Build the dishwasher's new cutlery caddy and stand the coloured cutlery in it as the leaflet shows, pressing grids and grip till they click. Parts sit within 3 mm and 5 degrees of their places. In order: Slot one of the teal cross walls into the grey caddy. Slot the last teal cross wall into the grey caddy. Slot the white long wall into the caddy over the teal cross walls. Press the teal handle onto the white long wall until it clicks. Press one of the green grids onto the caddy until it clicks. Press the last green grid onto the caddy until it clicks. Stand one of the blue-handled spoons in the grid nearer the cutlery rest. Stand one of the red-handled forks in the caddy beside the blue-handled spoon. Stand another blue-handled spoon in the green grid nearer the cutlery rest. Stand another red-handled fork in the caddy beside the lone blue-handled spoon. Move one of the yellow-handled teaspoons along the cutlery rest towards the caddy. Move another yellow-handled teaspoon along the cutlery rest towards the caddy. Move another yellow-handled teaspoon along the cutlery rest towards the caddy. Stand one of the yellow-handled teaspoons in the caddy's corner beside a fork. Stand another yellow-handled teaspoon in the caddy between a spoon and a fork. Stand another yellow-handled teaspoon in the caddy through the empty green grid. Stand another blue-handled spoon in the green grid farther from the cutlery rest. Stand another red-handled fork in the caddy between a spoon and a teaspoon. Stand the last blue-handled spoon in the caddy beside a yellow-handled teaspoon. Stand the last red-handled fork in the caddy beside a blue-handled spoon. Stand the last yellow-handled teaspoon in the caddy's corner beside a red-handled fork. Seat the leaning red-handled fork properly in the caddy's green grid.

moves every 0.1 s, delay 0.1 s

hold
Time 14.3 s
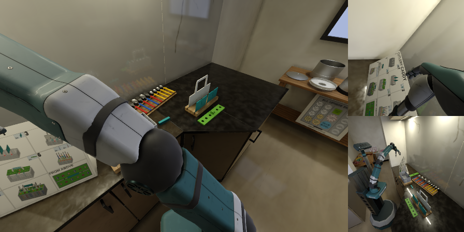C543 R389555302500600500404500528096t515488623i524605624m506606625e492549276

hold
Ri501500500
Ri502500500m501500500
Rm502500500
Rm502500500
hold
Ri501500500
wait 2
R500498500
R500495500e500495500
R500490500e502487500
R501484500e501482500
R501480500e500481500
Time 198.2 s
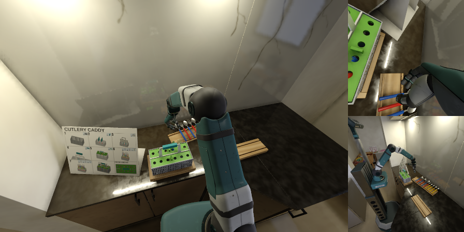C543 R504668400554584504418551527026t515527625i524567626m506568625e522559321

R499518524501482496500
R499518524501483496500
R499517522501483496500
R499516522501482496500
R499514521500482496500
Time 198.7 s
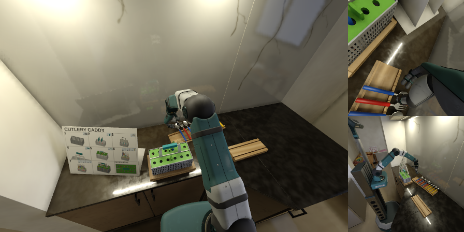C543 R504676412555580522417556502026t515527625i524567626m506568625e520572331

R499512520500482496500
R500510520501482497500
R500509519501482497500
R500511517500484497500
R500514515500486497500
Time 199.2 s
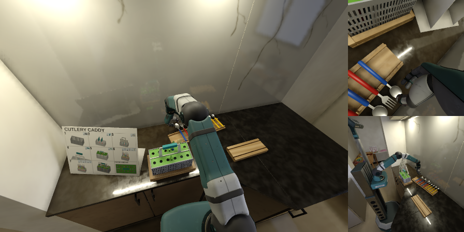C543 R503682423550577539425562475026t515527625i524567626m506568625e519583337

R500515510500489498500
R500515505501494499500
R500512502
R500506501
R500501500500500500500
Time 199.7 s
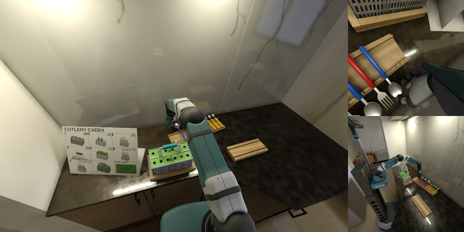C544 R503689427547576545430563468026t515527625i524567626m506568625e518590340

hold
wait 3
R501507501
R502514502
R502516502
R501515501
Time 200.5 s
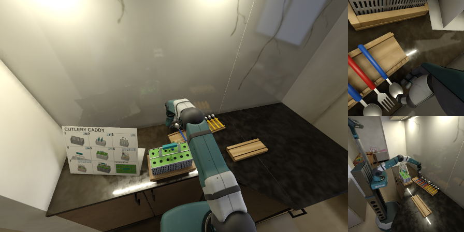C544 R504693427547576545430563467026t515527625i524567626m506568625e518593341

R502511501501501500500
R505507502
R507503503500501500500
R507500503500501500500t500506500i500494500m500495500
R506500502500501500500
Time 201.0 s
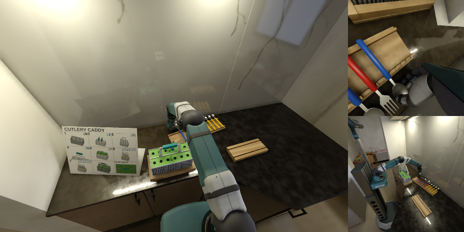C543 R506697428548576544429563469026t515527625i524567626m506568625e519596342

R505500502500501500500i500494500m500495500
Ri499498500m500499500
Rt500506498i499497499m500498499
R500500500t500502500m500499500
Rt500505498i500497499m500497499
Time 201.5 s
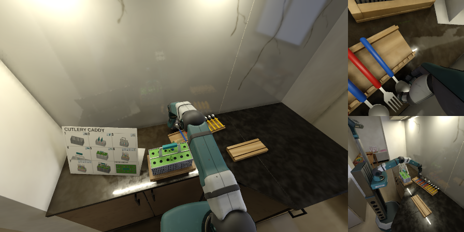C543 R507697429548576544429563470012t516534624i523560625m506562625e520597342

R501501501t500507498i500496499m500496499
Rt499502501i501497501m500496501
Rm500497501
Rt500494502i500503501m500497501
Rm500495500
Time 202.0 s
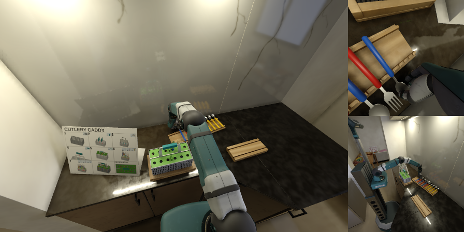C543 R508698429548576544429563470005t515537625i524557626m506558626e520597342

Rm500495500
Rm500494500
Rt500506499i500497499m500499499
Rt500511497i499494498m500499498
Rt500507500i500494500m500499500
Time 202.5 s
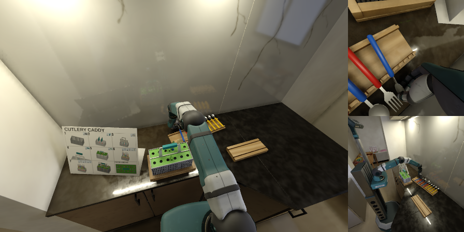C543 R508698429548576544429563470006t515535625i524559625m506553625e520597342

Rt500499500m500499500
Rt500501499i500502500
Rt501507498i500501499m500497498
Rt501512496i499499498m500496497
hold
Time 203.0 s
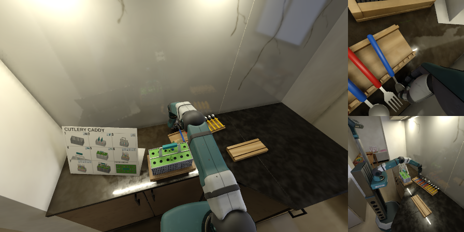C543 R508698429548576544429563470003t515537624i524557625m507554626e520597342

Ri499497499m499494497
hold
hold
hold
hold
R500491499500501500500
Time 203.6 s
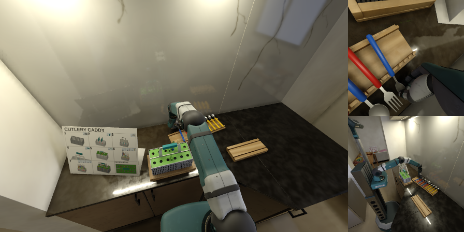C543 R508698429548576544429563470001t515539624i523556625m506554625e520597342

R500482499
R500477499
R501478500
R501486500
hold
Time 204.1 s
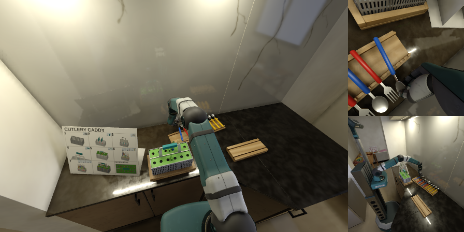C543 R508688429549576544428563470001t516539624i523557625m506553625e520590340

Rt499508498i500496499
hold
R499498500
R498488499501500500500
R495478496503499501500
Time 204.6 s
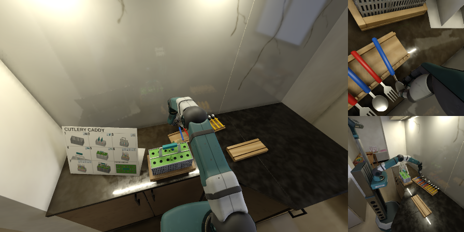C544 R507686428549576544428563471001t516539624i524557625m506553625e521588340

R485477488507498502500
R476480481511496503500
R475480479513496504500
R479483479514497505500
R484498474513498506500
